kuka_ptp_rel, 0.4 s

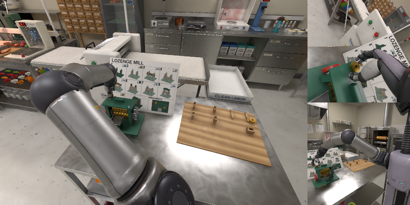R joints 127 15 -66 84 71 -34 -38, 410 -603 161, 1 0 -100, 51 -86 0, 40, tips 13 13 104, 20 65 105, 5 65 105, -9 34 55. Torso joints 714. Base. Head -78 40. Camera 69 -85 597, 16 -75 -64, -98 -21 0

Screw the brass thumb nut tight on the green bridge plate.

PTP_REL {A1 -0.03, A2 -0.02, A3 0.02, A4 -0.02, A5 -0.01, A6 0.01, A7 0.06}
GRIP(14.3)
SET_thumb({thumb_x 0.0, thumb_y 14.5, thumb_z 0.1})
SET_index({index_x 0.1, index_y -11.3, index_z 0.2})
SET_middle({middle_x -0.2, middle_y -12.2, middle_z -0.4})
